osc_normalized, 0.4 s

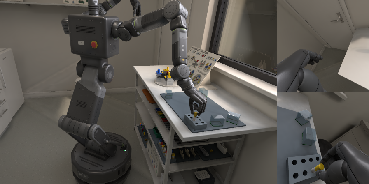R -180 -717 916, 0 0 -100, -2 -100 0, 5, tips 15 34 125, 16 62 126, 7 44 74, -10 41 66, -21 39 59. L 498 -69 1339, 0 0 -100, -100 0 0, 96, tips 15 12 123, 21 -106 124, 4 -106 125, -13 -107 122, -28 -104 102. Base. Camera -1015 -754 1367, 84 36 -41, 41 -91 4

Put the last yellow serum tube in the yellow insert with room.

[-0.005, 0.000, 0.018, 0.000, 0.000, 0.000, 1.00, 0.006, 0.057, -0.024, 0.009, -0.067, -0.023, 0.000, 0.000, -0.016, 0.000, 0.000, -0.017, 0.005, 0.000, -0.018, 0.000, 0.002, 0.000, 0.000, 0.000, 0.000, -1.00, 0.000, 0.000, 0.000, 0.000, 0.000, 0.000, 0.000, 0.000, 0.000, 0.000, 0.000, 0.000, 0.000, 0.000, 0.000, 0.000, 0.000, 0.000]
